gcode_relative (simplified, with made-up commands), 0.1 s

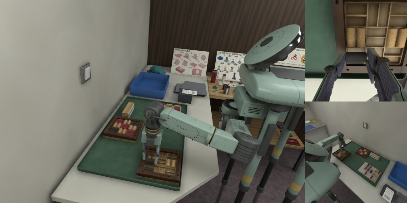R 613 290 83, 0 0 -100, -100 0 0, 43. Base. Camera 515 989 741, 13 -88 -46, -98 -18 6

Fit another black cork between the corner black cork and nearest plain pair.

G91 G1 X-0.5 Y0.2 Z-7.5 A0.0 B0.0 C0.0 S39.4
